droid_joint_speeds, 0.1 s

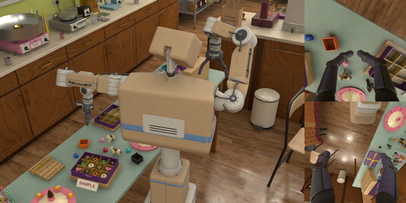R joints 138 7 -113 82 -84 49 67, 385 -139 443, 0 0 -100, 0 100 0, 126, tips 0 -74 146, 0 74 147. L joints 71 90 -97 101 -69 -9 -65, 204 579 101, -8 9 -99, 97 25 -5, 8, tips 0 13 146, 0 -12 146. Torso joints 645. Base. Camera -1256 -324 1298, 80 26 -54, 30 -95 -3

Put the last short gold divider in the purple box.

[0.00, 0.00, 0.00, -0.01, 0.00, 0.00, -0.01, 0.00, 0.000, 0.000, 0.000, 0.000, 0.000, 0.000, -0.27, 0.62, -0.17, 0.22, 0.33, -0.06, 0.45, 0.94, 0.000, 0.000, 0.000, 0.000, 0.000, 0.000, 0.000, 0.000, 0.000, 0.00]
